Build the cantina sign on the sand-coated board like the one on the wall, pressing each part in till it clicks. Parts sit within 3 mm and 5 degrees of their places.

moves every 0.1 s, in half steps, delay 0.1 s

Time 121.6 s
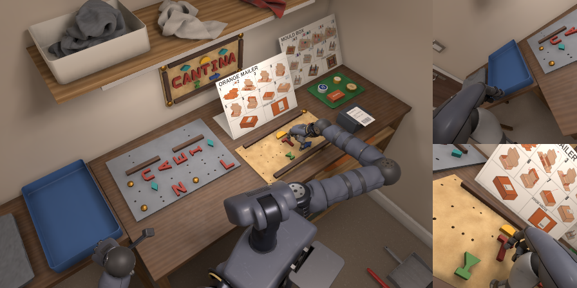C550 R586803502499600500443499582040t515509624i515584625m507544574r490540563l479538558e641740416 L419750347500600500573500432096t515512623i521394624m504394625r487393622l472396602e420741262

R502540500r500500502l500501501
R502540500i500502501
hold
Ri501503501
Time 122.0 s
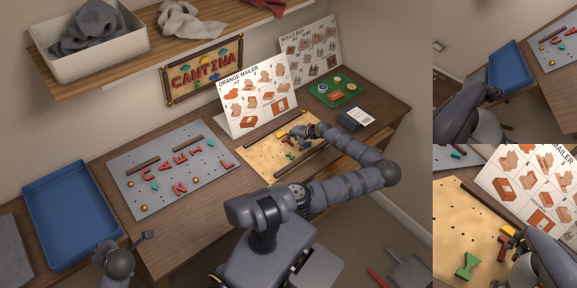C550 R586803502497600504443495582040t515509624i514583624m507544574r490540566l478539559e641741415 L419750346500600500573500432096t515512623i521394624m504394625r487393622l472396602e420741262

hold
R504536502t500504500i501498501l501500501
R504524502i501495501l501500500
R502510502t500508500i501490500m500500498r500500498l501500499e496504514
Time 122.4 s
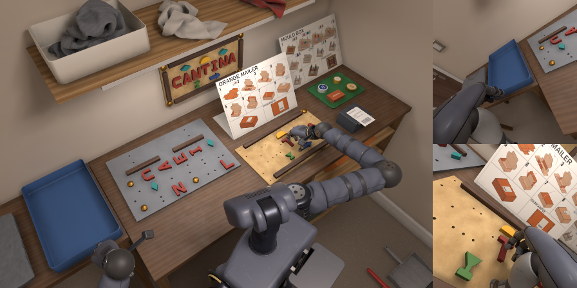C550 R586803502497600504443495582038t515510624i514584625m507544574r490540566l479539559e641741415 L419750346500600500573500432096t515512623i521394624m504394625r487393622l472396602e420741262

R502494502t501513499i502484499m500500497r500500497l500500497e497498510
R500478500t501514498i502481498m500500497r500500497l501500497e497494508
R492460495496498498500t500496500i500504500m500500502r500500502l500500502
R477454489498492500500i499511501r500500502l500500502
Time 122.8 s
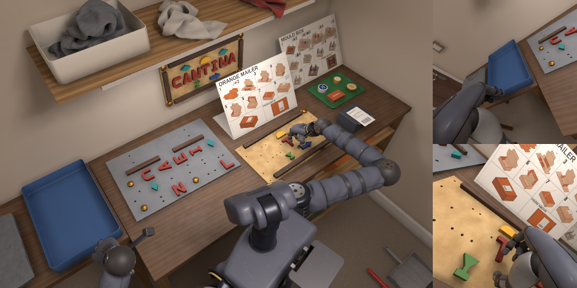C550 R586800502499600500443500582017t516524623i516567624m507544571r490540563l479539557e641741415 L419750348500600500573500432096t515512623i521394624m504394625r487393622l472396602e420741262

R448464478498482500500r500500502
R419478467500474500500r500500501l500500501
R404490461500468498500
R400496459500466500500
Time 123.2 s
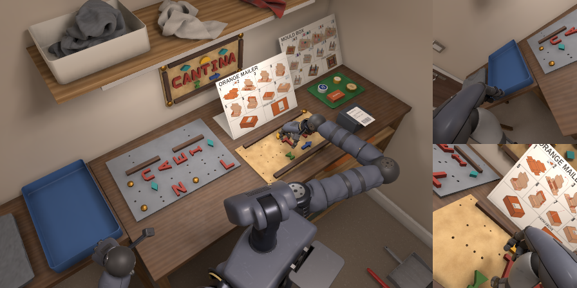C550 R573793497500600500432500573034t515513624i515580625m507544574r490540566l479539559e640740418 L419750348500600500573500432096t515512623i521394624m504394625r487393622l472396602e420741262

R400500457500468500500
R402502457500468500500e480514552
R402500459500468500500
R400500459498468502500
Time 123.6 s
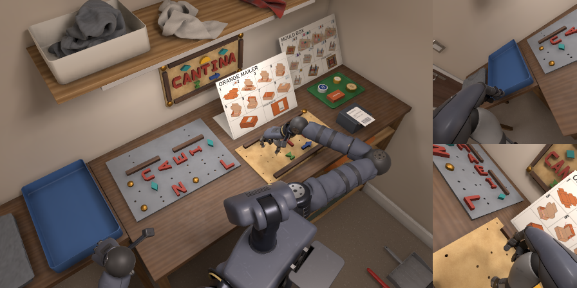C550 R551793488500600500416500554034t515513624i515580625m507544574r490540566l479539560e637741428 L419750347500600500573500432096t515512623i521394624m504394625r487393622l472396602e420741262

R400502459498468502500
R400500459500466500500
R402500459500466500500
R402500459500468502500
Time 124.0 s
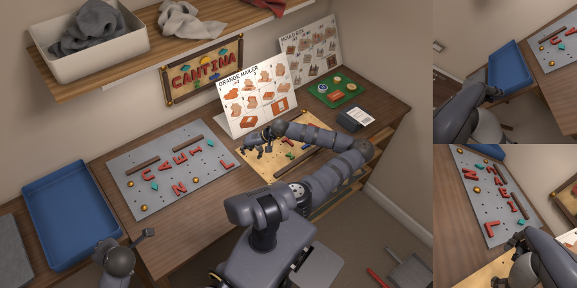C550 R530793479501600500405501531034t515513624i515580625m507544574r490540566l479539560e629744443 L419750347500600500573500432096t515512623i521394624m504394625r487393622l472396602e420741262

R400500459500468502500
R400500457500468500500
R402500459500468500500
R402500459500468500500e406520564
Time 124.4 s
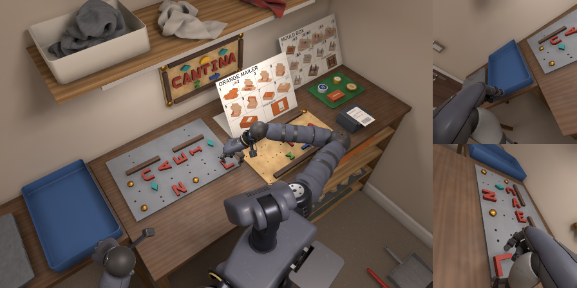C550 R508793470501600499400501508034t515513624i515580625m507544574r490540566l479539560e613750460 L419750347500600500573500432096t515512623i521394624m504394625r487393622l472396602e420741262

R402500459500468502500
R400498457500468502500
R400500457500468500500
R402500459500468500500
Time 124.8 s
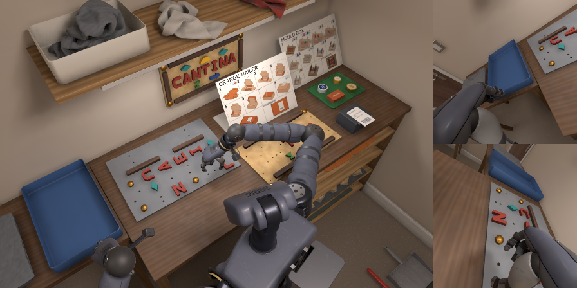C550 R487793461501600499401501483034t515513624i515580625m507544574r490540566l479539560e591754472 L419750347500600500573500432096t515512623i521394624m504394625r487393622l472396602e420741262

R402500459500468502500
R402500459500468502500
R402504457500468502500e383508503
R408512460502470500500e392504496
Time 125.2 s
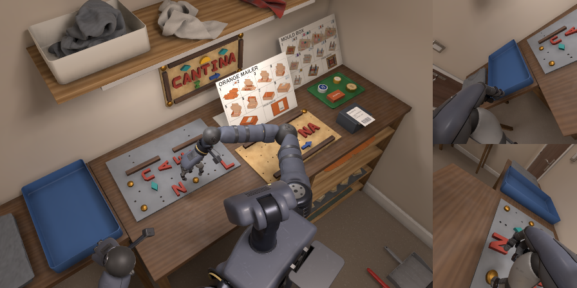C550 R465793452501600499408500460034t515513624i515580625m507544574r490540566l479539560e566758477 L419750347500600500573500432096t515512623i521394624m504394625r487393622l472396602e420741262

R433524470502478500500
R462532484500486502500
R485524494
hold
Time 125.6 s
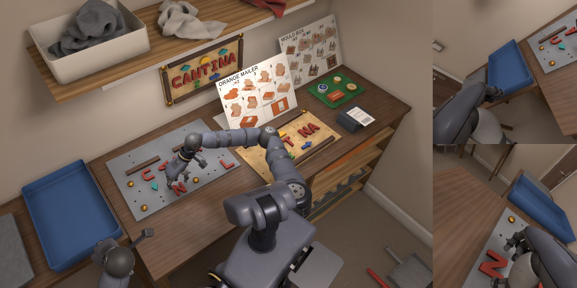C550 R452799447501600500415500447034t515513624i515580625m507544574r490540566l479539560e548760476 L419750347500600500573500432096t515512623i521394624m504394625r487393622l472396602e420741262

hold
hold
R500508500
R502518502
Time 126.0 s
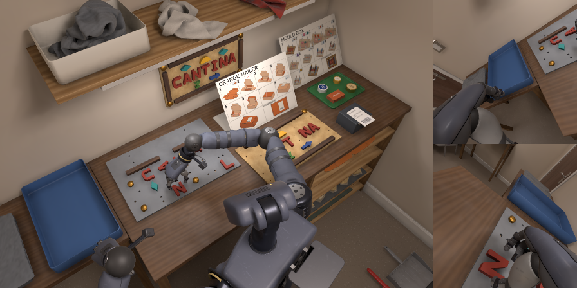C550 R452799447500600500415500447034t515513624i515580625m507544574r490540566l479539560e548761476 L419750347500600500573500432096t515512623i521394624m504394625r487393622l472396602e420741262

R502524502
R502526500
R500522500502500500500
R500514500
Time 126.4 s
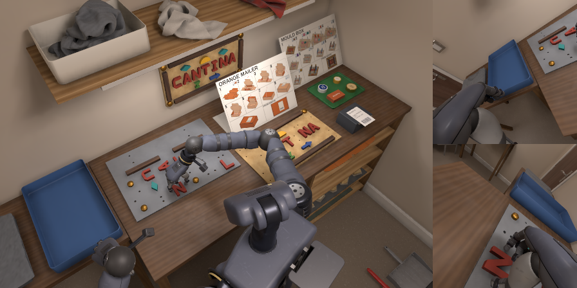C550 R452804447500600500415500447034t515513624i515580625m507544574r490540566l479539560e549763476 L419750347500600500573500432096t515512623i521394624m504394625r487393622l472396602e420741262

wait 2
R500500500
hold
Rt500506500i500496500
Ri500495500
Rt500506500
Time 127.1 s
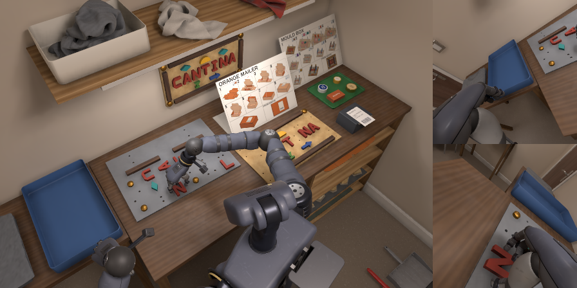C550 R452806447500600501415500447033t515514624i515579625m507544574r490540566l479539560e549764475 L419750347500600500573500432096t515512623i521394624m504394625r487393622l472396602e420741262

Rt500504500i500496500
Rt500502500i501497500
Rt500508499i501491499m500500497r500500498l500500498
Rt501514497i502486497r500500497l501500497
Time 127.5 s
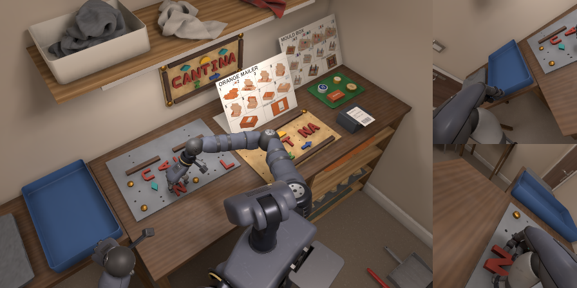C550 R452806447500600500415500447027t515518624i515576625m507544574r490540566l479539560e549764475 L419750347500600500573500432096t515512623i521394624m504394625r487393622l472396602e420741262

Rt501515497i502485497m500500497
R500498500t501516497i502484497m500500497r500500497l501501497
R500490500m500500497r500500497
R502480500t501516497m500500497l500500498
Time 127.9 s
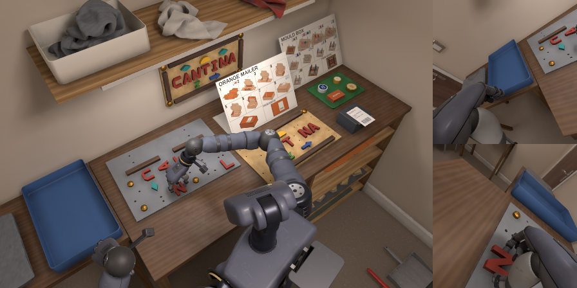C550 R452805447500600500415500447025t515519624i516574625m507544570r490540562l479540556e549764475 L419750347500600500573500432096t515512623i521394624m504394625r487393622l472396602e420741262

R506466501m500500497r500500497l500500498
R515456506
R542452521i501485497m500500497r500501497l500501498
R571458534e569474510
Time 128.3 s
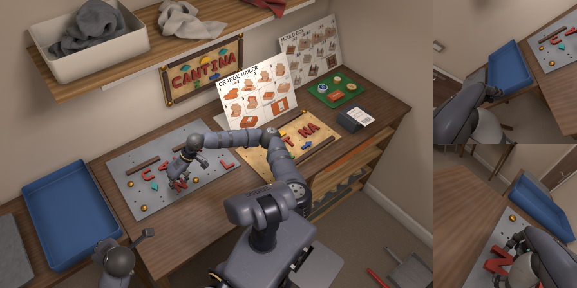C550 R455798448500600501415500447025t515519624i516574625m507544567r490540559l479540554e550761476 L419750347500600500573500432096t515512623i521394624m504394625r487393622l472396602e420741262

R588474542m500500497r500501498l500501498
R596490545500498500500
R598500545
R596500545498498498500m500501499r500501499l500501499
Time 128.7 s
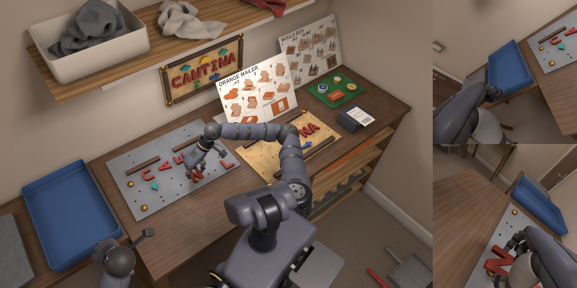C550 R474793457499600501416500446025t515519624i515574625m507544564r490541557l478541552e568758477 L419750348500600500573500432096t515512623i521394624m504394625r487393622l472396602e420741262

R596500545
R596500545500498498500
R596500545r499501499
R596500545500498498500
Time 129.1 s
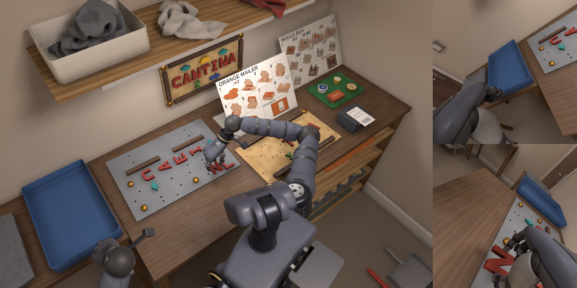C550 R495793466500600501416500445026t515519624i515574625m507545563r490542556l478542551e588757473 L419750347500600500573500432096t515512623i521394624m504394625r487393622l472396602e420741262

R596500545
R596500545500498498500
R596500545500498500500
R596500545
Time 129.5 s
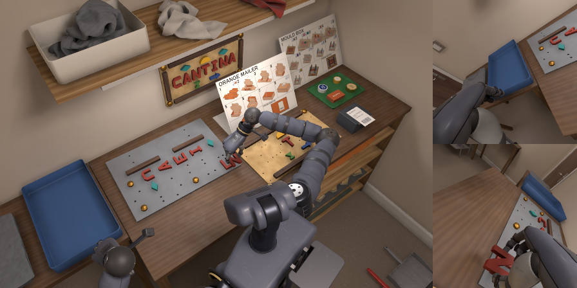C550 R516793476500600501417501444026t515519624i515574625m507545563r490542556l478542551e605753465 L419750347500600500573500432096t515512623i521394624m504394625r487393622l472396602e420741262

R596500545500498498500
R596500545
R596500545
R596500545500498498500
